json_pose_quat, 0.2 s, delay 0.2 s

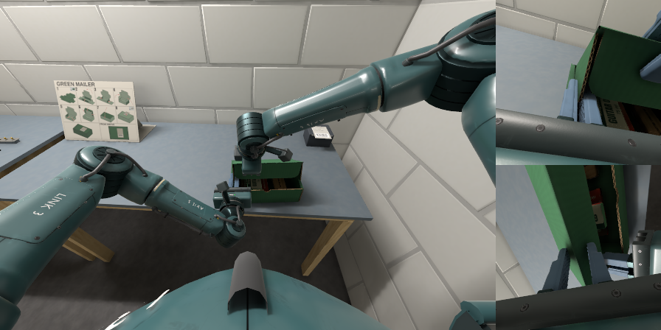R 504 -11 157, 49 -1 -87, -87 1 -49, 26. L 515 47 88, 99 2 -10, 2 -100 1, 5. Base. Head 0 42. Camera 113 0 511, 74 0 -67, 0 -100 0
{"right": {"position": [0.504, -0.011, 0.157], "rotation": [0.178, -0.679, 0.689, -0.181], "gripper": 0.026}, "left": {"position": [0.515, 0.047, 0.088], "rotation": [0.005, -0.743, -0.010, -0.669], "gripper": 0.005}, "base": [0.000, 0.000, 0.000], "head": [-0.001, 0.735]}

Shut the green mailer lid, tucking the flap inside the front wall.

{"right": {"position": [0.507, -0.012, 0.154], "rotation": [0.178, -0.677, 0.690, -0.182], "gripper": 0.025}, "left": {"position": [0.507, 0.045, 0.091], "rotation": [-0.001, -0.740, -0.007, -0.673], "gripper": 0.016}}
